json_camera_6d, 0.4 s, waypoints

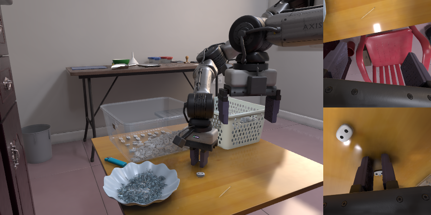R 115 163 731, 2 97 24, -85 -11 52, 18. L 189 19 531, 2 97 24, 100 -3 3, 94. Camera 350, -2 -97 -24
{"right": {"position": [0.115, 0.163, 0.731], "rotation": [-0.527, 0.217, -0.821, -0.849, -0.114, 0.515], "gripper": 0.018}, "left": {"position": [0.189, 0.019, 0.531], "rotation": [-0.034, -0.239, 0.970, 0.999, -0.027, 0.029], "gripper": 0.094}}

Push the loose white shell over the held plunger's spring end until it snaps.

{"right": {"position": [0.115, 0.143, 0.726], "rotation": [-0.523, 0.217, -0.825, -0.852, -0.117, 0.510], "gripper": 0.009}, "left": {"position": [0.190, 0.019, 0.531], "rotation": [-0.035, -0.239, 0.970, 0.999, -0.027, 0.029], "gripper": 0.094}}
